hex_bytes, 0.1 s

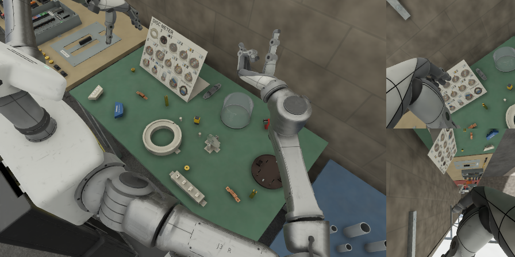R 177 418 546, 4 -50 86, -64 65 41, 71, tips 9 -10 133, 17 108 136, 7 47 80, -11 43 71. L -234 512 713, 0 100 0, -69 0 -73, 104, tips 9 10 133, 25 -112 135, 6 -113 135, -11 -113 131. Base. Camera 1044, 0 84 54, 100 -1 0

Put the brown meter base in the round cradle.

9987337E38F2A679C24F38008008008008008008008008008008008008058007FF800800800000800800800800800800800800800800800800800800800
